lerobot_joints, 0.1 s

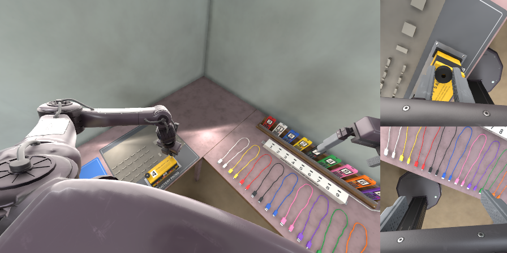R joints -19 129 25 116 -72 33 137, 418 -325 1256, 0 0 -100, 0 -100 0, 110. L joints 54 54 -85 104 -70 -26 128, 382 226 924, 0 0 -100, -12 -99 0, 24. Torso joints 909. Base. Head 20 54. Camera 124 25 1610, 54 20 -81, 34 -94 0
{"right_j1.pos": -19.0, "right_j2.pos": 129.3, "right_j3.pos": 25.2, "right_j4.pos": 116.3, "right_j5.pos": -72.5, "right_j6.pos": 32.9, "right_j7.pos": 136.9, "right_grip.pos": 100, "left_j1.pos": 54.3, "left_j2.pos": 53.6, "left_j3.pos": -85.3, "left_j4.pos": 104.0, "left_j5.pos": -70.0, "left_j6.pos": -25.8, "left_j7.pos": 127.9, "left_grip.pos": 22, "t1.pos": 908.9, "forward.pos": 0.0, "left.pos": 0.0, "turn_left.pos": 0.0, "pan.pos": 20.1, "tilt.pos": 54.4}

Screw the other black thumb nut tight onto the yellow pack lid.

{"right_j1.pos": -18.8, "right_j2.pos": 129.4, "right_j3.pos": 25.2, "right_j4.pos": 116.3, "right_j5.pos": -72.6, "right_j6.pos": 33.1, "right_j7.pos": 136.9, "right_grip.pos": 100, "left_j1.pos": 54.8, "left_j2.pos": 53.8, "left_j3.pos": -86.1, "left_j4.pos": 104.4, "left_j5.pos": -69.8, "left_j6.pos": -25.7, "left_j7.pos": 133.9, "left_grip.pos": 16, "t1.pos": 907.9, "forward.pos": 0.1, "left.pos": 0.0, "turn_left.pos": 0.0, "pan.pos": 20.1, "tilt.pos": 54.4}
